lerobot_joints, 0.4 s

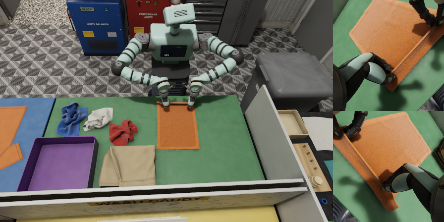R joints 95 51 -80 109 105 -89 101, 470 -68 836, -45 0 -89, 89 12 -45, 0, tips 12 33 105, 16 42 105, 4 41 106. L joints 112 55 -104 112 106 -67 92, 470 96 836, -45 0 -89, -89 12 45, 0, tips 14 -33 103, 18 -45 104, 4 -45 104. Torso joints 161. Base. Camera 1321 -165 1953, -58 7 -81, 6 100 5
{"right_j1.pos": 94.7, "right_j2.pos": 50.9, "right_j3.pos": -80.2, "right_j4.pos": 109.4, "right_j5.pos": 105.3, "right_j6.pos": -88.9, "right_j7.pos": 100.8, "right_grip.pos": 0, "right_thumb_x.pos": 11.9, "right_thumb_y.pos": 32.6, "right_thumb_z.pos": 105.5, "right_index_x.pos": 16.1, "right_index_y.pos": 42.1, "right_index_z.pos": 105.4, "right_middle_x.pos": 4.0, "right_middle_y.pos": 41.0, "right_middle_z.pos": 106.0, "left_j1.pos": 112.3, "left_j2.pos": 55.3, "left_j3.pos": -104.1, "left_j4.pos": 111.8, "left_j5.pos": 106.2, "left_j6.pos": -66.9, "left_j7.pos": 92.5, "left_grip.pos": 0, "left_thumb_x.pos": 13.5, "left_thumb_y.pos": -32.5, "left_thumb_z.pos": 102.9, "left_index_x.pos": 17.6, "left_index_y.pos": -45.4, "left_index_z.pos": 104.0, "left_middle_x.pos": 3.7, "left_middle_y.pos": -45.4, "left_middle_z.pos": 104.2, "t1.pos": 161.0, "forward.pos": 0.0, "left.pos": 0.0, "turn_left.pos": 0.0}

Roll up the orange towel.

{"right_j1.pos": 93.6, "right_j2.pos": 49.4, "right_j3.pos": -80.3, "right_j4.pos": 105.0, "right_j5.pos": 107.8, "right_j6.pos": -88.8, "right_j7.pos": 97.0, "right_grip.pos": 0, "right_thumb_x.pos": 14.6, "right_thumb_y.pos": 51.3, "right_thumb_z.pos": 98.3, "right_index_x.pos": 16.3, "right_index_y.pos": 30.9, "right_index_z.pos": 100.7, "right_middle_x.pos": 4.2, "right_middle_y.pos": 34.9, "right_middle_z.pos": 102.9, "left_j1.pos": 110.3, "left_j2.pos": 53.8, "left_j3.pos": -103.7, "left_j4.pos": 107.5, "left_j5.pos": 109.9, "left_j6.pos": -67.1, "left_j7.pos": 88.0, "left_grip.pos": 0, "left_thumb_x.pos": 13.9, "left_thumb_y.pos": -38.3, "left_thumb_z.pos": 100.7, "left_index_x.pos": 17.2, "left_index_y.pos": -41.3, "left_index_z.pos": 102.4, "left_middle_x.pos": 3.7, "left_middle_y.pos": -45.2, "left_middle_z.pos": 103.3, "t1.pos": 161.0, "forward.pos": -0.1, "left.pos": -0.1, "turn_left.pos": 0.0}
